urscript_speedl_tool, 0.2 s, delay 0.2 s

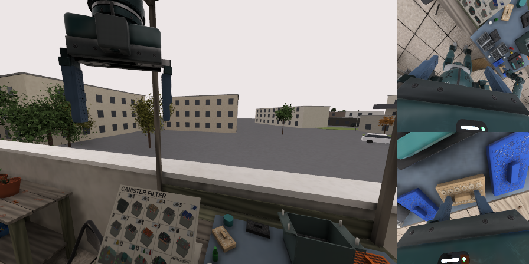R 522 558 136, -8 98 -16, 90 0 -44, 52. L -113 0 210, 0 100 0, 96 0 29, 110. Base. Camera 607, 0 14 99, 100 0 0

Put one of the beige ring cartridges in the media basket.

speedl(in_tool([0.000, 0.000, 0.000, 0.00, 0.00, 0.00]), a=5) # right
rq_move(148) # right
speedl(in_tool([0.000, 0.000, 0.000, 0.00, 0.00, 0.00]), a=5) # left
rq_move(0) # left
set_base([0.000, 0.000, 0.00])
